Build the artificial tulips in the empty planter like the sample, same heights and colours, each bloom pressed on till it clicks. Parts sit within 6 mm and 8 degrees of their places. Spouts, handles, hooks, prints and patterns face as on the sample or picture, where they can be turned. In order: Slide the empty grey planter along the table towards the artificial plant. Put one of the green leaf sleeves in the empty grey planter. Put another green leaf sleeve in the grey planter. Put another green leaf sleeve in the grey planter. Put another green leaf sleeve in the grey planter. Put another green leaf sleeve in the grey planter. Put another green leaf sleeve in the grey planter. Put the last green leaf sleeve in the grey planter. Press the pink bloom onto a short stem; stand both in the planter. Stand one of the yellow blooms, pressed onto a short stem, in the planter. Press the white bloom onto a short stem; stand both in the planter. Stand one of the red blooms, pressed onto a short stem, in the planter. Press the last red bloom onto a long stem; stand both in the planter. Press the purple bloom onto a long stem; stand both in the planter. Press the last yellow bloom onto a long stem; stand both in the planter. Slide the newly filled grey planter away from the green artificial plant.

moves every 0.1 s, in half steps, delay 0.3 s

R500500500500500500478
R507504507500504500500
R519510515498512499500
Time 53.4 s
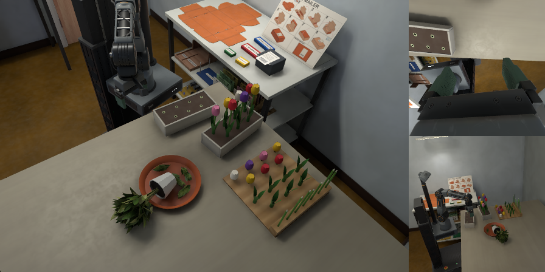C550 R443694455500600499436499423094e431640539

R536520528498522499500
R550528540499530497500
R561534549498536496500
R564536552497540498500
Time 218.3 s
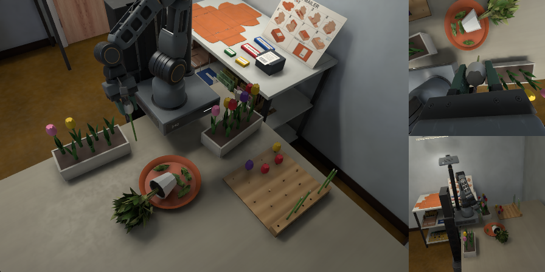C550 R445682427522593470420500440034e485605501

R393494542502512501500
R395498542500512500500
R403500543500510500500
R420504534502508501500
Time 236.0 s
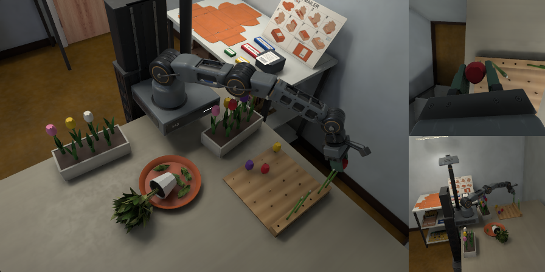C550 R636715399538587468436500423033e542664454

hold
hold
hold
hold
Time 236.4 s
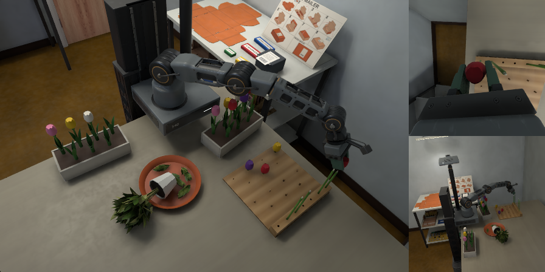C550 R636713400538587468436500423033e542664454

hold
R500502500
R500506500
R501510498
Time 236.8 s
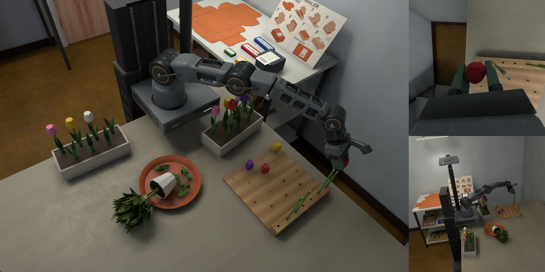C550 R636713400538587468436500423033e542664454

R501512498
R501512498
R501510498
R501508498
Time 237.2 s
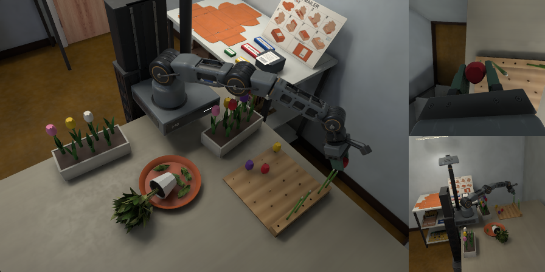C550 R636715400538587468436500423033e542664454

R501508498
R500508500
R500508500
R500508500
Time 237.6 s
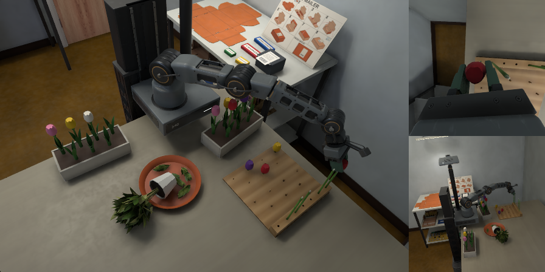C550 R637717399538587468436500423033e543666454

hold
hold
hold
R500500500
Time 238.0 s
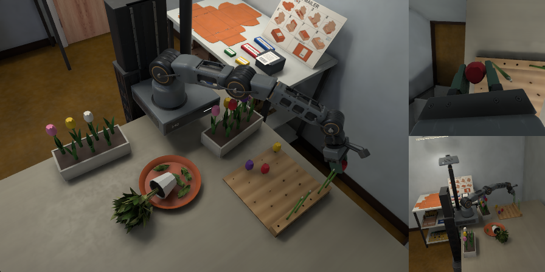C550 R637718399538587468436500423033e543667454

R500502497
R500504497
R500508497
R498510499
R497512500
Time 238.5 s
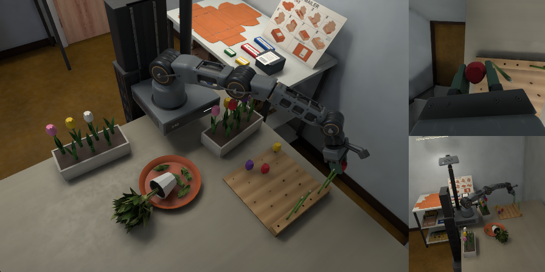C550 R637719399538587468436500423033e543668454

R497514500
hold
R500502500
R500502500502500501500
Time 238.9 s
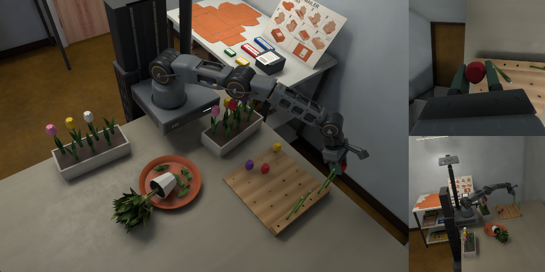C550 R637720399539586468436500423033e543668454

R500502500
hold
hold
hold
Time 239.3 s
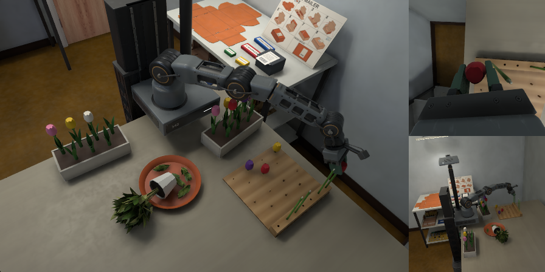C550 R637719399539586468436500423033e543668454

R500518500
R500534500
R497536500
hold
hold
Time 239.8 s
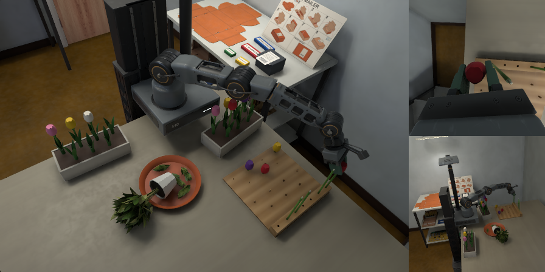C550 R637720399540586467436501423033e543668454

R497542500
R497548500
hold
hold
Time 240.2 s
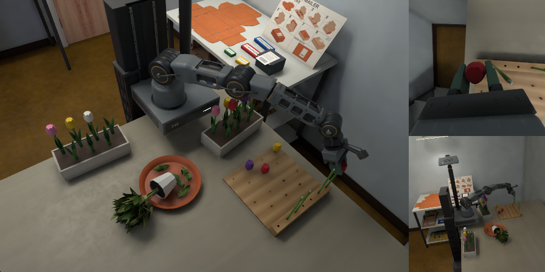C550 R637720399541585467436501423033e543667454

R496536502505500507504
R496524502
R496512502
R496500502
R499482502
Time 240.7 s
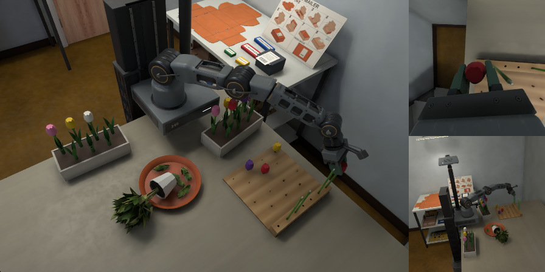C550 R637720399541585467436501423033e543668454

R500462500
R499444502
R497440500
R492444501
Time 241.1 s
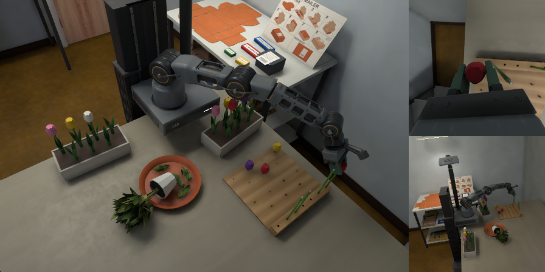C550 R637720399539586468436500423033e543668454

R483448498
R461458496
R440464493499498502500
R420466495
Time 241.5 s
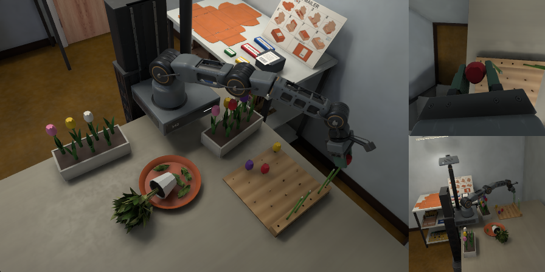C550 R637709399539587468436501423033e542663454

R403468496500498500500
R390472495502498501500
R385476499502496501500
R384482503
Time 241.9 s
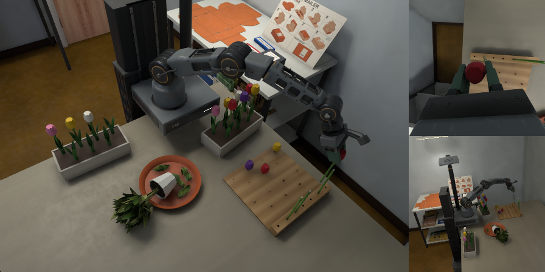C550 R627700398539586468437500423033e533642455

R384484506502498501500
R384484509502498501500
R385486512502496501500
R385490514
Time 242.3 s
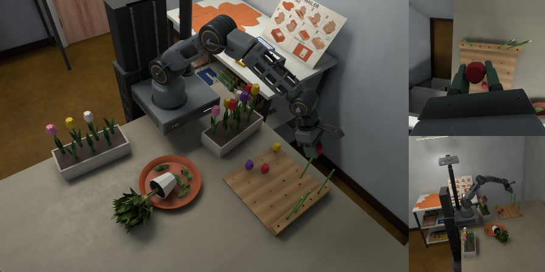C550 R602693398540586469439500421033e517623459

R386490516500498503500
R387490519500496503500
R385490520
R384490522502498501500
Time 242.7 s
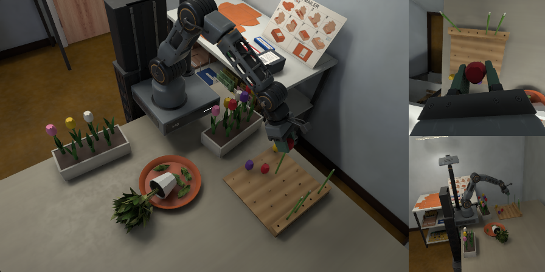C550 R581690400541586470440501420033e500611466

R387492524502498501500
R388492525502496501500
R388492525
R389494528502496501500
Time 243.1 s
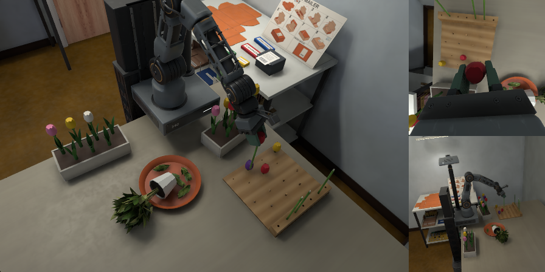C550 R557688404541586470442500419033e485605476

R389494531
R389492531500496500500
R389492531
R388494533502498501500
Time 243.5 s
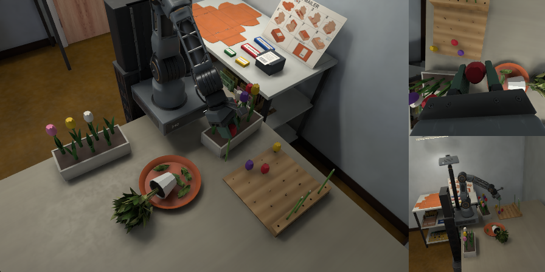C550 R530686410542586472444500417033e474603490

R389494534502496501500
R391494535
R392494537502496501500
R391494538
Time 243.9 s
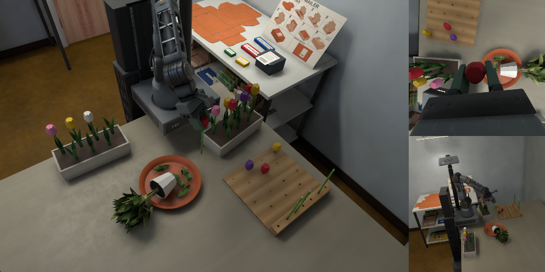C550 R510684416543586472445500417033e471605506

R390494540502496501500
R391494538
R390494540502496501500
R390494542
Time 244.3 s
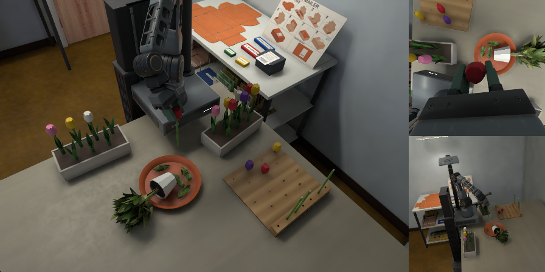C550 R487683424543586473447500415033e480607514

R390494542502496501500
R391494544
R390496545500496500500
R390496548
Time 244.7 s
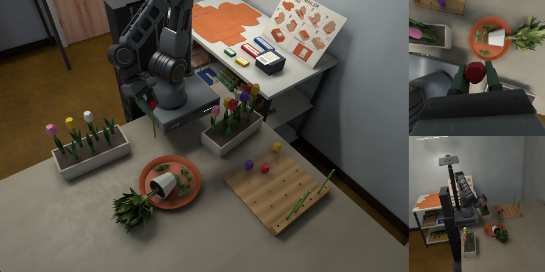C550 R461682434543586474449500414033e489606507

R390496548502496501500
R393494548
R397496549501496498500
R408496545
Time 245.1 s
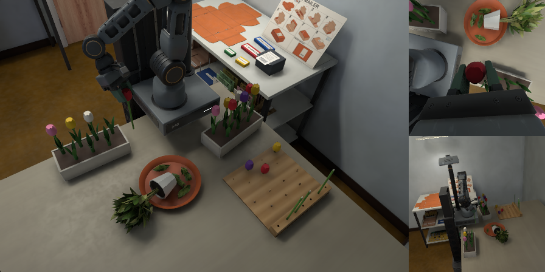C550 R439681444544586475450499413033e484604495

R427498535
R452498522502498501500
R477500512
hold
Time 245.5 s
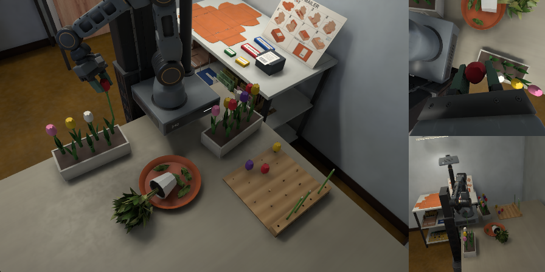C550 R420680453544586476452500412033e470603488

hold
hold
hold
hold
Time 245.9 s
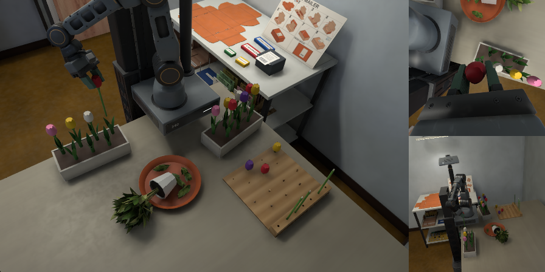C550 R412680457544587477453500412033e466603487

hold
R501520498
R501542498500500497500
R501558498
R503564500500500497500
R504558501498500499500
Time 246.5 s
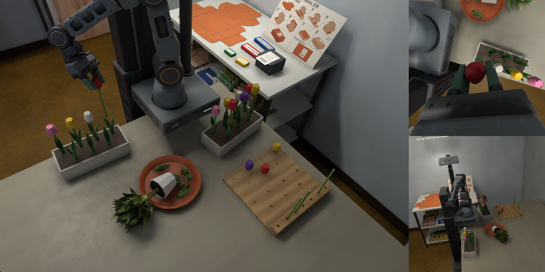C550 R412683457544587477453500412033e465603487

R503546500
R500526500500500500500
R500508500
hold
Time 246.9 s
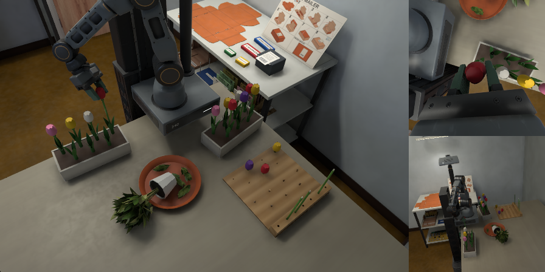C550 R413694457546585476453501412033e458604485

hold
R500502500
R500506500
R500510500
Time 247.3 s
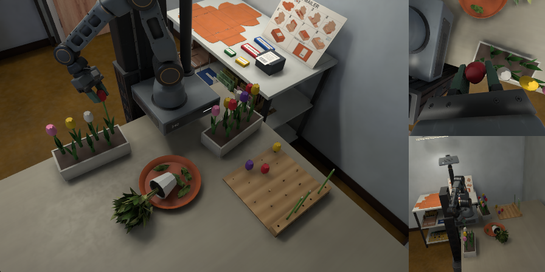C550 R413697457546585476453501412033e456605485

R500512500
R500512500
R500512500
R500512500
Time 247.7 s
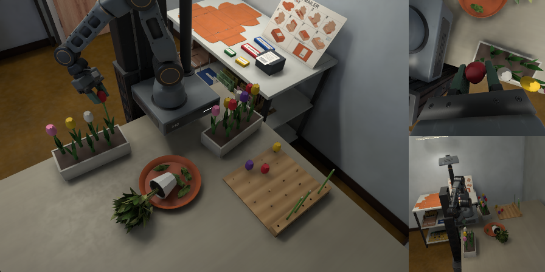C550 R413698457546585476453501412033e456605485

R500512500
R500510500
R501510498
R501512498
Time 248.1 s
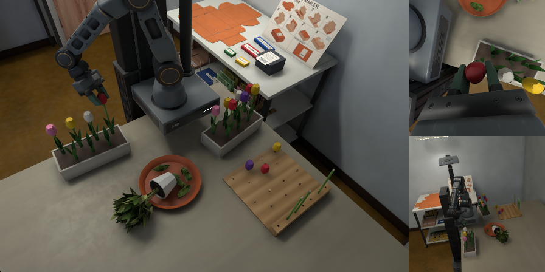C550 R413701457546585476453501412033e454606484

R500512497
R498512499
R500512500
R500512500
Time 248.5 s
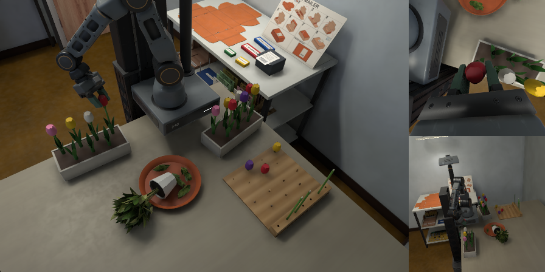C550 R413704457546585476453501412033e453606484

R500510500
R500510500
hold
hold
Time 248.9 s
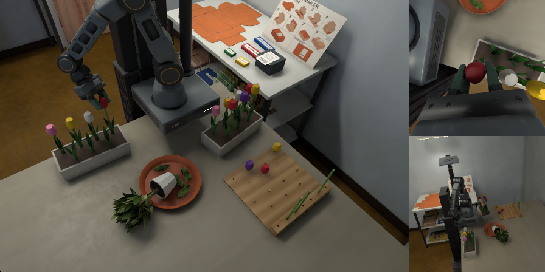C550 R413706456546585476453501412033e451607483

R500500500
hold
R500502500
R500514500
R500526500
R500532500
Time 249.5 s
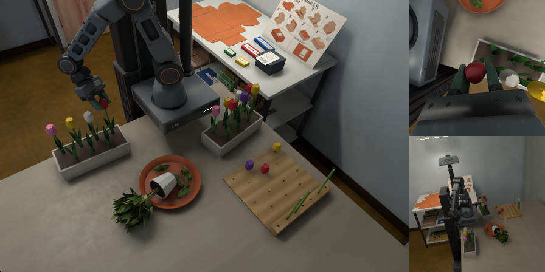C550 R413707456546585476453501412033e450607483

R500532500
R500520500
R500508500
hold
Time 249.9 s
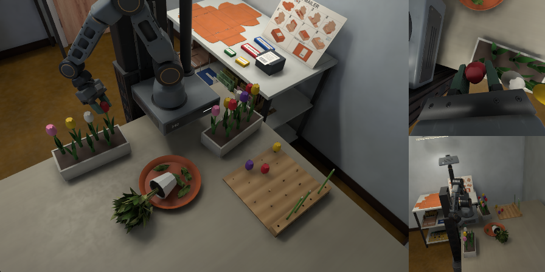C550 R413713456546585476453501412033e447608482

hold
hold
R500504500
R500508500
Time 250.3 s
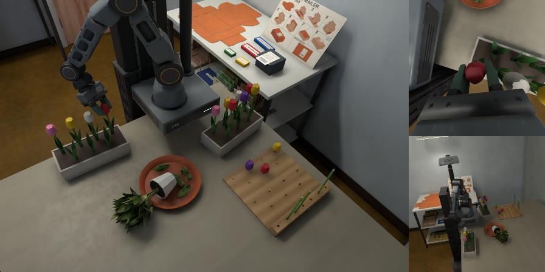C550 R413714456546585476453501412033e445609482

R500512500
R500512500
R500500500
hold
hold
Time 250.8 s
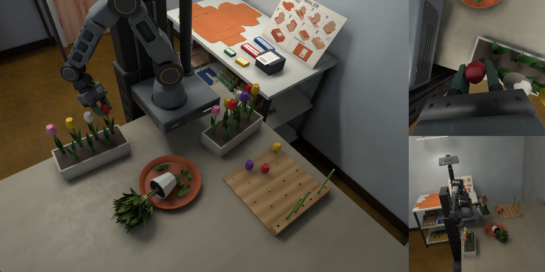C550 R413716456546585476453501412033e444609481

hold
hold
hold
R500500500500500500513
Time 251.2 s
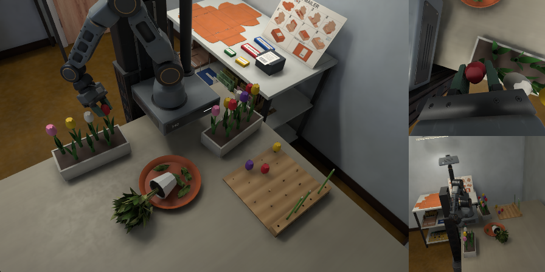C550 R413716456546585476453501412033e444609481

hold
hold
hold
hold
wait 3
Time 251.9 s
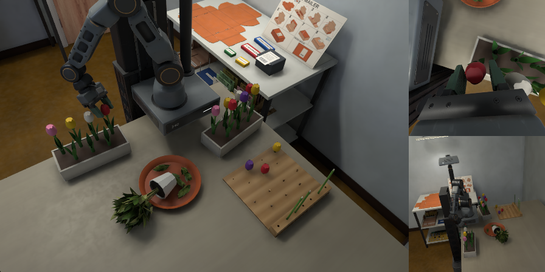C550 R413716456546585476453501412046e444609481

R500480500
R500458500
R500440500
R503434500
R512430492
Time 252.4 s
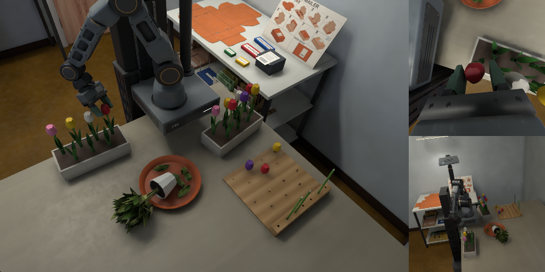C550 R413713456546585476453501412046e445609482

R525432480
R551440462
R574454448
R588470441
